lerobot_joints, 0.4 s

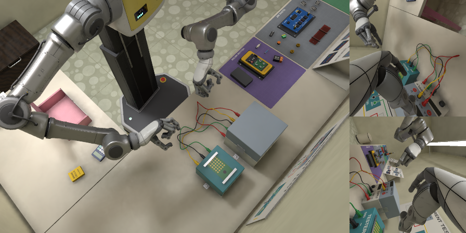R joints -8 82 -35 117 14 28 -5, 481 -331 241, 72 36 -59, -4 88 48, 34, tips 14 16 125, 16 85 126, 7 47 80, -11 43 71. L joints 47 24 -69 129 25 -82 -15, 486 -72 238, 61 11 -78, 14 96 25, 35, tips 14 -15 125, 16 -86 127, 6 -47 80, -11 -43 71. Torso joints 864. Camera 758 -590 1234, -30 30 -91, 81 59 -7
{"right_j1.pos": -8.4, "right_j2.pos": 81.5, "right_j3.pos": -35.2, "right_j4.pos": 117.2, "right_j5.pos": 14.5, "right_j6.pos": 28.4, "right_j7.pos": -4.9, "right_grip.pos": 33, "right_thumb_x.pos": 13.7, "right_thumb_y.pos": 15.9, "right_thumb_z.pos": 125.0, "right_index_x.pos": 16.0, "right_index_y.pos": 85.4, "right_index_z.pos": 126.3, "right_middle_x.pos": 7.1, "right_middle_y.pos": 46.8, "right_middle_z.pos": 80.2, "right_ring_x.pos": -10.9, "right_ring_y.pos": 43.4, "right_ring_z.pos": 71.5, "left_j1.pos": 46.6, "left_j2.pos": 23.8, "left_j3.pos": -69.3, "left_j4.pos": 128.8, "left_j5.pos": 25.0, "left_j6.pos": -82.4, "left_j7.pos": -15.4, "left_grip.pos": 33, "left_thumb_x.pos": 13.6, "left_thumb_y.pos": -15.5, "left_thumb_z.pos": 125.3, "left_index_x.pos": 16.0, "left_index_y.pos": -85.6, "left_index_z.pos": 126.8, "left_middle_x.pos": 6.4, "left_middle_y.pos": -46.8, "left_middle_z.pos": 80.5, "left_ring_x.pos": -10.6, "left_ring_y.pos": -43.3, "left_ring_z.pos": 71.4, "t1.pos": 864.2}

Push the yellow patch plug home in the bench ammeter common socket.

{"done": true}
